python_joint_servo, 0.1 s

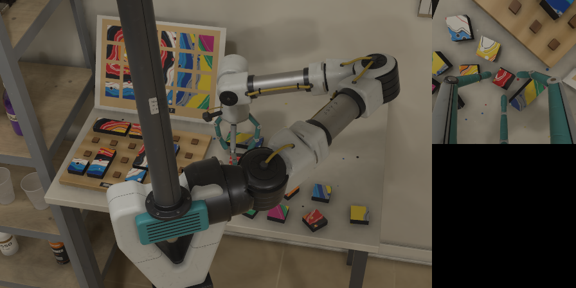R joints 109 65 -116 134 87 -78 90, 446 -262 46, 0 0 -100, 92 -39 0, 68, tips 0 -40 199, 35 21 199, -35 20 199. Torso joints 331. Base. Camera -806 59 1356, 70 -15 -70, -26 -96 -6
arm.servo_j([1.898, 1.141, -2.017, 2.335, 1.515, -1.354, 1.579])
arm.gripper.move(0.068)
arm.move_thumb(0.000, -0.040, 0.199)
arm.move_index(0.035, 0.021, 0.199)
arm.move_middle(-0.035, 0.020, 0.199)
torso.move(0.331)
base.move(0.000, 0.000, 0.000)

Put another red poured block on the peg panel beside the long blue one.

arm.servo_j([1.855, 1.137, -2.036, 2.320, 1.464, -1.320, 1.577])
arm.move_thumb(0.000, -0.041, 0.199)
